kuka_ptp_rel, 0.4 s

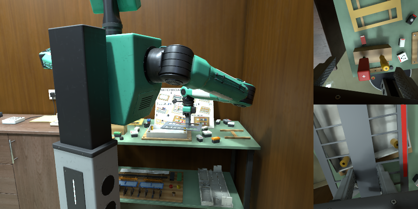R joints 67 30 -82 93 70 -88 -37, 591 -113 78, -1 -1 -100, 99 16 -1, 40. L joints 104 69 -91 104 98 -100 35, 539 424 344, 0 0 -100, 0 -100 0, 110. Torso joints 668. Base. Camera -608 -531 459, 87 46 -20, 46 -89 -2

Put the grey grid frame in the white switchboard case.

R: PTP_REL {A1 -0.39, A2 -4.25, A3 -1.26, A4 -2.95, A5 -0.95, A6 1.18, A7 -6.59}
R: GRIP(17.6)
L: PTP_REL {A1 0.02, A2 -0.02, A3 0.01, A4 0.06, A5 0.01, A6 -0.02, A7 0.08}
